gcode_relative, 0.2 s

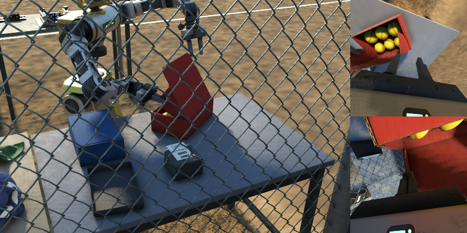R 451 -164 163, 97 -20 -16, 20 98 1, 2. L 506 129 299, 22 -15 -96, 67 74 4, 43. Base. Camera 1006 -1621 926, -29 83 -47, 94 33 0

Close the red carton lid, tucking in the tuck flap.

T1 G91 G1 X0.0 Y0.0 Z0.0 A0.0 B0.0 C0.0 S0.0
T2 G91 G1 X12.9 Y-9.2 Z21.4 A3.2 B4.8 C-13.6 S51.0
